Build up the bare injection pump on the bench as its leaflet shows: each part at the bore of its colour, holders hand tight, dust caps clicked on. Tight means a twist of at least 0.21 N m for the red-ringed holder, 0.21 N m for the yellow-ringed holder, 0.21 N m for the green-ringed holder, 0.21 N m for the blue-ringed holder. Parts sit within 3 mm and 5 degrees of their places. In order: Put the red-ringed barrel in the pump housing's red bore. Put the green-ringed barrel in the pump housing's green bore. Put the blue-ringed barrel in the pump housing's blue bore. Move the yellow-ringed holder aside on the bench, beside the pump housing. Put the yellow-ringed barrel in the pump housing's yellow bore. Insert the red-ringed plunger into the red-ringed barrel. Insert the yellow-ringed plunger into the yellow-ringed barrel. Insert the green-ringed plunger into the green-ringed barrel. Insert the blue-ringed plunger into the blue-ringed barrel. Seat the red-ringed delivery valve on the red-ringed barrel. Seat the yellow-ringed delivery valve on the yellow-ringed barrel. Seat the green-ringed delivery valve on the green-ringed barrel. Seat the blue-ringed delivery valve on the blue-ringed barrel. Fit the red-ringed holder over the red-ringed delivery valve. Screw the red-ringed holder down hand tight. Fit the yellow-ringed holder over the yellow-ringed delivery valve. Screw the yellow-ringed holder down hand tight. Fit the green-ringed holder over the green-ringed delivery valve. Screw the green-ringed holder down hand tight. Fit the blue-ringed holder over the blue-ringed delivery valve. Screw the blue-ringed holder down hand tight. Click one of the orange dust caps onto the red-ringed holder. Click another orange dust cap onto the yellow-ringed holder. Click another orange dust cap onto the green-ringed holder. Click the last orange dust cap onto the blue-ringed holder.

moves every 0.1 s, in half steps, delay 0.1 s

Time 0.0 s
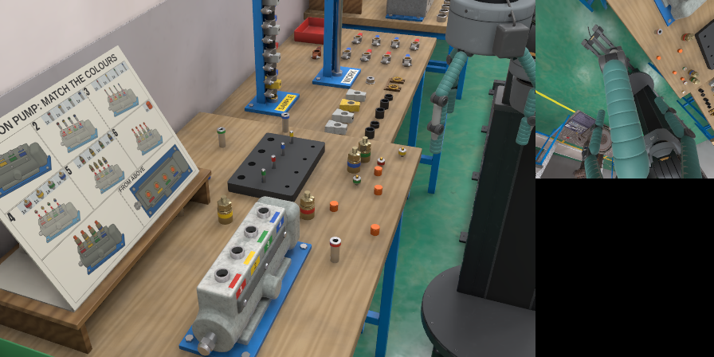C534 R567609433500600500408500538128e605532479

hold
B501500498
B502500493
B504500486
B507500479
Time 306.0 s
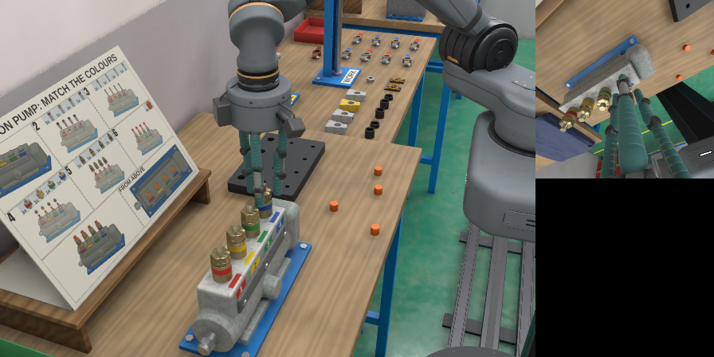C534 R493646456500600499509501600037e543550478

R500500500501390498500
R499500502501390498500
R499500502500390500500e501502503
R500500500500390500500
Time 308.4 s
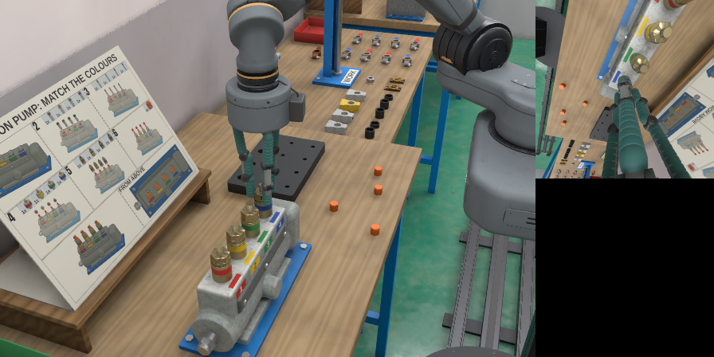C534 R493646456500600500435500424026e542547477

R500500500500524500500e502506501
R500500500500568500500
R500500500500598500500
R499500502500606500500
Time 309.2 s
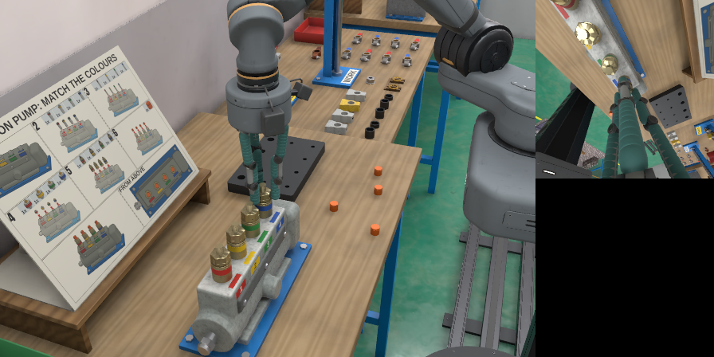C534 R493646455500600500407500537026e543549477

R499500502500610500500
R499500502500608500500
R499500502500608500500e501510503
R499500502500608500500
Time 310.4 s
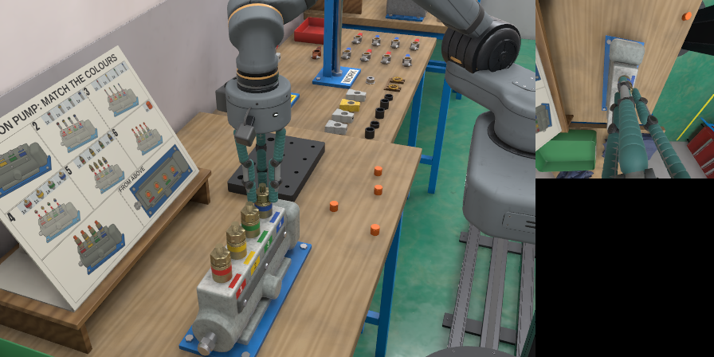C534 R492647455500600500595500532026e544552478

R502500501500608500500
R502500501500608500500
R502500501500596500500
R502500501500576500500
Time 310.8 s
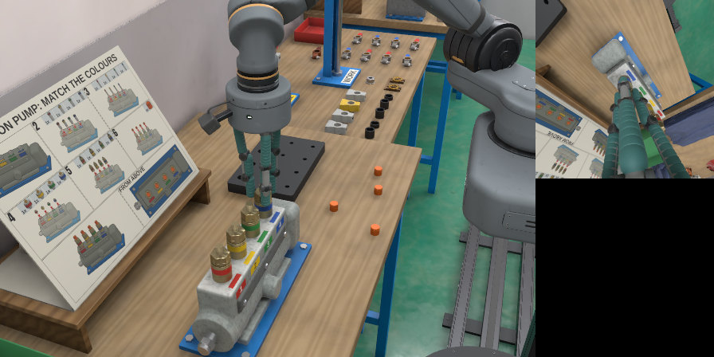C534 R493647456500600500590500457026e544553478

R500500500500558500500
R500500500500548500500
R500500500500534500500
hold
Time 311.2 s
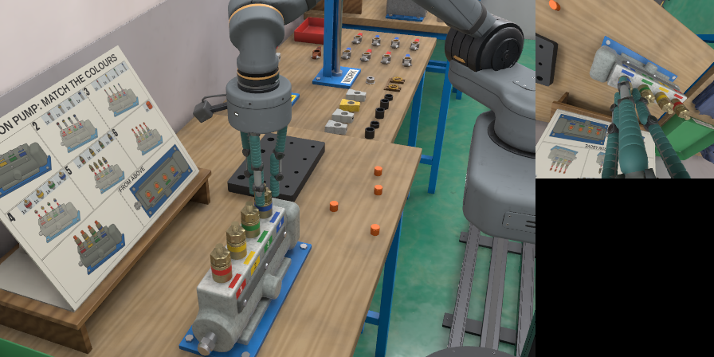C534 R493647456500600500572500430026e544554478

hold
R500500500500504500500
hold
R500500500500504500514
R500500500500504500511
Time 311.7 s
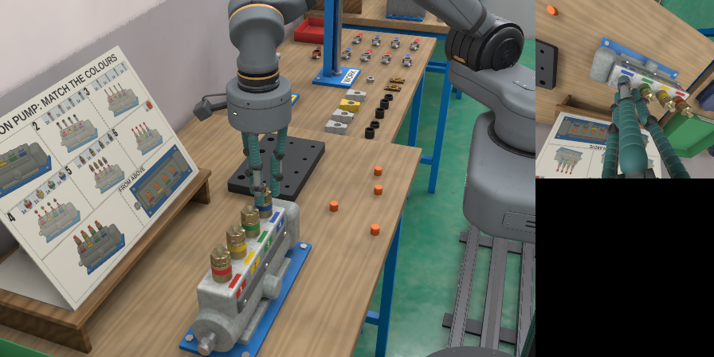C534 R493647456500600500569500428027e544554478

hold
hold
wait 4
R500502500
hold
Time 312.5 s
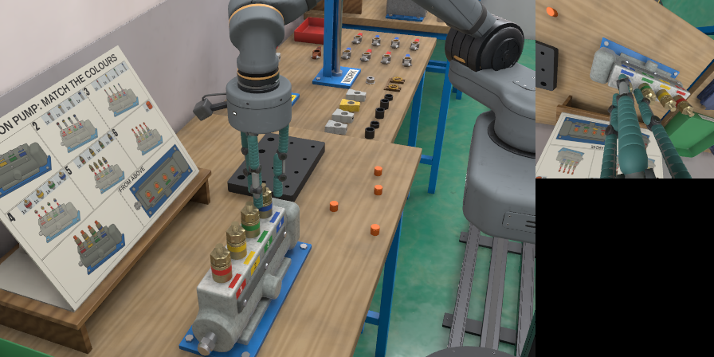C534 R493647456500600500568500427037e544554478

hold
hold
R501472503
R504444508500492500493
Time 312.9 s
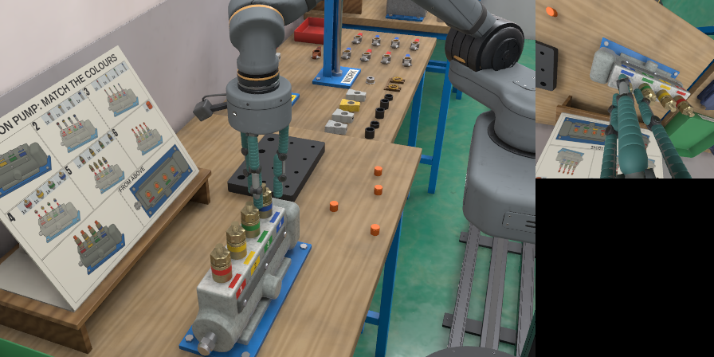C534 R493645456500600500568500427037e545553478

R516444521500466500500
R528466533500438500500
R535490544501424498500
R538510549501420498500
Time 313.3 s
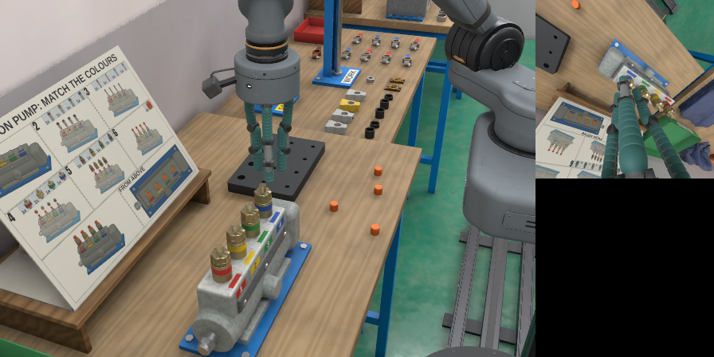C534 R497637461499600500588501452030e550548481

R538524549501420498500e535500527
R538530548500420500500
R538532548500420500500
R535534546500422500500
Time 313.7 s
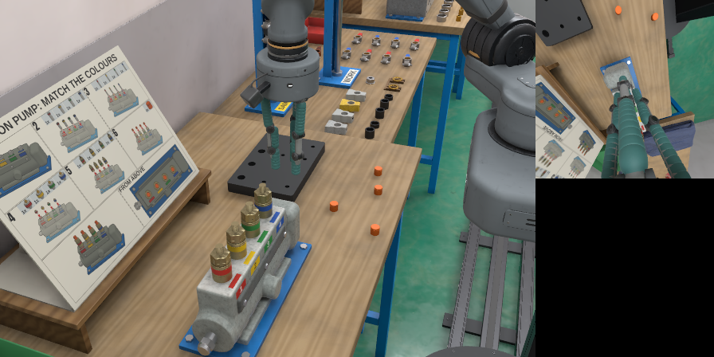C534 R505642471499600500599501510030e557546487

R533538544500420500500
R533538544501420498500
R533538544501420498500
R531540543500422500500
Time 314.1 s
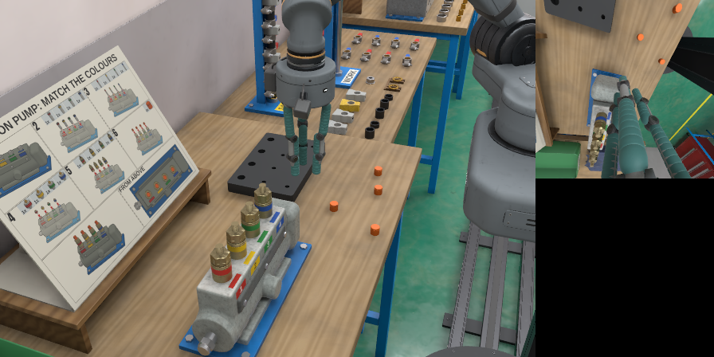C534 R513650481500600500576500565030e562545492

R533540544500422500500
R534540542500420500500
R532540541500420500500
R532542541500420500500e509514518
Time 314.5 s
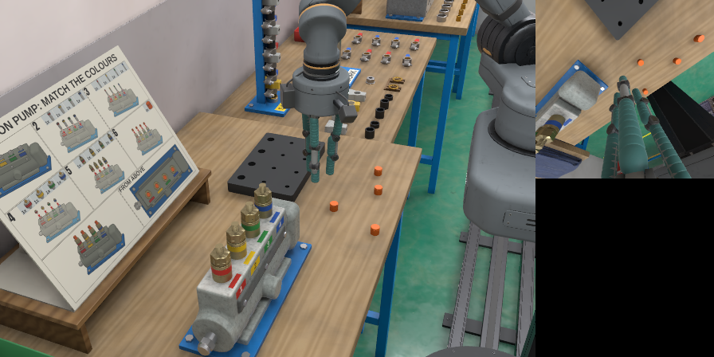C534 R520659490500600500527500596030e564545496

R532540541501422498500
R531538539500428500500
R523530531500452500500
R519522524500478500500
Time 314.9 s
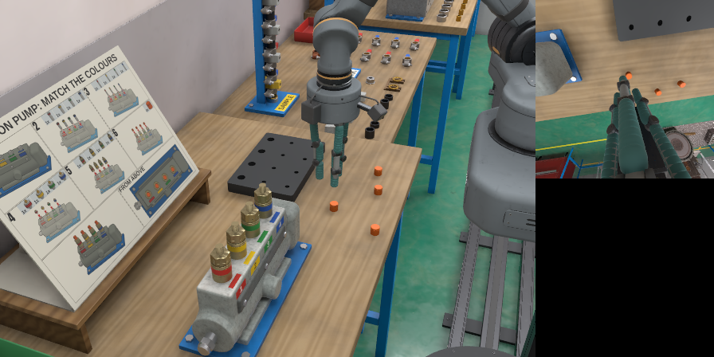C534 R528668499500600499470501596030e565548500

R510510514
hold
hold
hold
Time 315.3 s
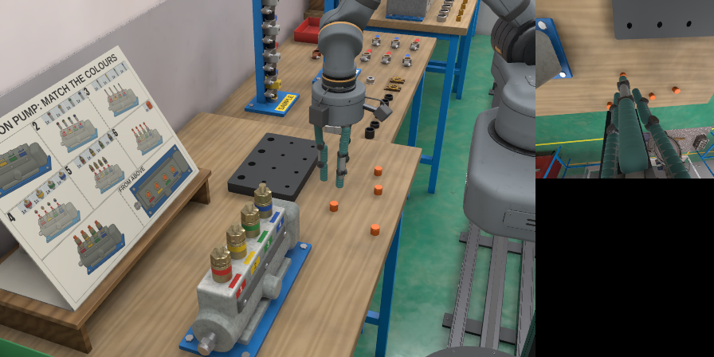C534 R529669500500600499468501595030e565548501

hold
R500524500e477510498
R500548500
R500562500
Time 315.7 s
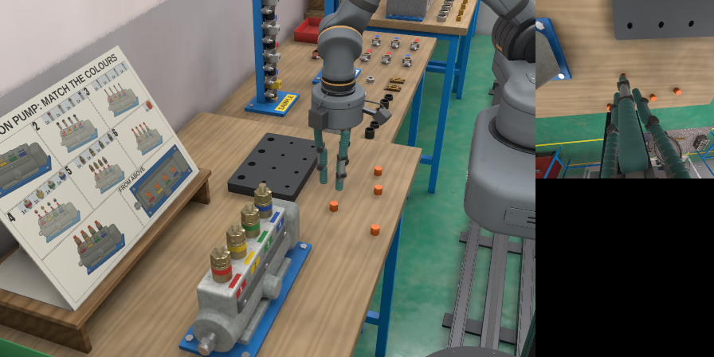C534 R529674500500600499468501595030e561550501

R500560500
R500548500
R500538500
R500524500
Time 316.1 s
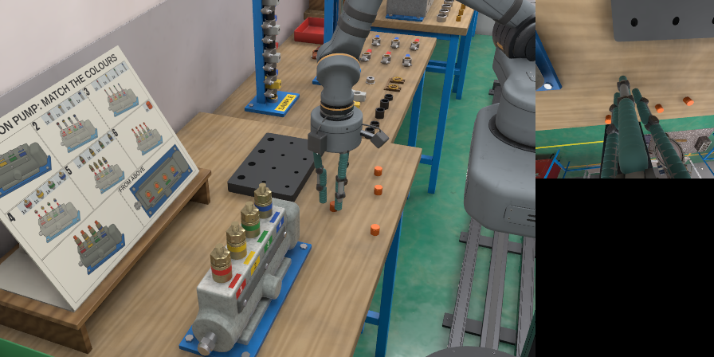C534 R529686500500600499468501595030e555558501

R501510498
R501502498
hold
hold
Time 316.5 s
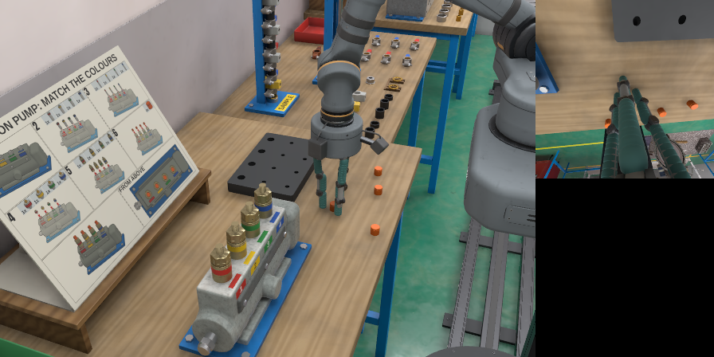C534 R529687500500600499468501595030e554559501

R500500500500500500479
hold
hold
hold
hold
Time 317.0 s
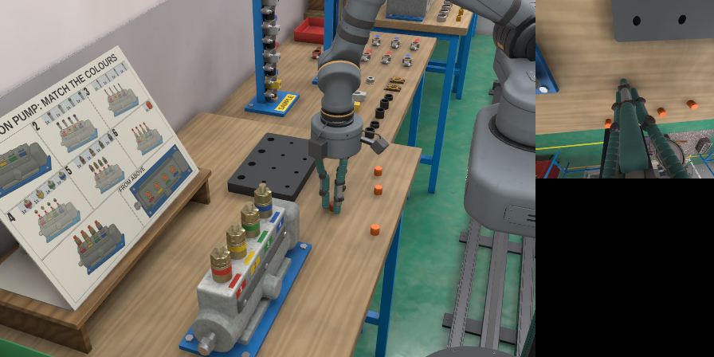C534 R529687500500600499468500595018e554559501

hold
hold
hold
hold
